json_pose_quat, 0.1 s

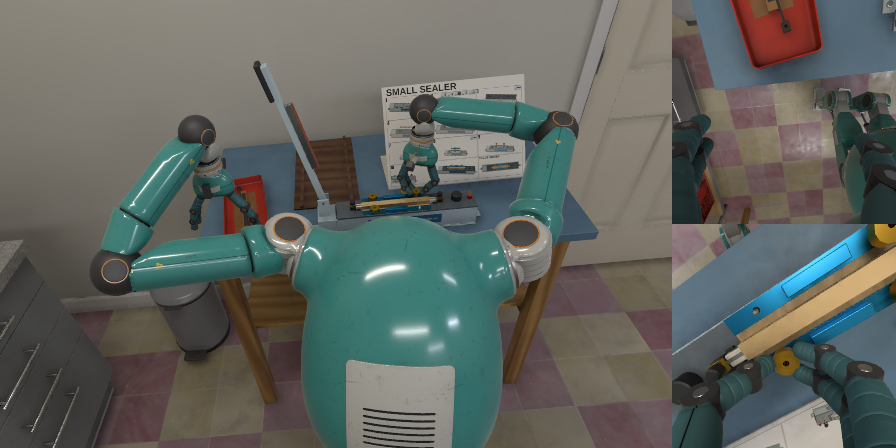R 427 -46 87, -3 3 -100, 33 94 2, 15, tips 0 -16 145, 12 16 146, -12 15 147. L 183 404 173, 0 0 -100, 0 -100 0, 126, tips 0 75 145, 12 -74 147, -12 -74 147. Base. Camera -548 11 826, 74 13 -66, 11 -99 -8
{"right": {"position": [0.427, -0.046, 0.087], "rotation": [0.018, -0.169, -0.985, -0.013], "gripper": 0.015, "thumb": [0.000, -0.016, 0.145], "index": [0.012, 0.016, 0.146], "middle": [-0.012, 0.015, 0.147]}, "left": {"position": [0.183, 0.404, 0.173], "rotation": [0.000, 1.000, 0.000, 0.000], "gripper": 0.126, "thumb": [0.000, 0.075, 0.145], "index": [0.012, -0.074, 0.147], "middle": [-0.012, -0.074, 0.147]}, "base": [0.000, 0.000, 0.000]}

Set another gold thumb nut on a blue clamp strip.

{"right": {"rotation": [0.017, -0.171, -0.985, -0.011], "gripper": 0.000, "thumb": [0.000, -0.009, 0.142], "index": [0.012, 0.010, 0.144], "middle": [-0.012, 0.008, 0.144]}, "left": {"position": [0.184, 0.404, 0.173]}}
